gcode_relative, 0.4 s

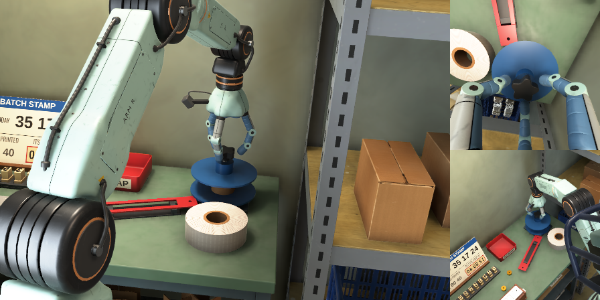R 518 -262 132, -1 0 -100, 90 -43 -1, 55, tips 0 -36 147, 31 18 147, -31 18 147. Base. Camera -643 -159 659, 91 -8 -41, -6 -100 5

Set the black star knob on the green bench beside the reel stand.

G91 G1 X0.0 Y0.0 Z0.0 A0.0 B0.0 C0.9 S42.5
M100 (thumb) 0.0 7.4 0.0
M100 (index) -5.6 -3.4 0.0
M100 (middle) 5.2 -2.9 0.0
